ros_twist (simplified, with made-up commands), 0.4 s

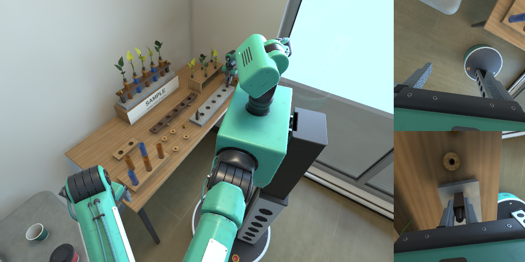R 301 -784 925, 1 0 -100, -98 22 -1, 19. L 364 432 1222, 0 0 -100, 0 -100 0, 110. Base. Camera 66 548 1852, 23 -62 -75, -94 -35 0

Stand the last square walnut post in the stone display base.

right_twist: {linear: {x: -0.001, y: 0.001, z: -0.007}, angular: {x: 0.00, y: 0.00, z: 0.00}}
right_gripper: {position: 0.000}
left_twist: {linear: {x: 0.000, y: 0.001, z: 0.000}, angular: {x: 0.00, y: 0.00, z: 0.00}}
left_gripper: {position: 0.110}
cmd_vel: {linear: {x: 0.000, y: 0.000}, angular: {z: 0.000}}
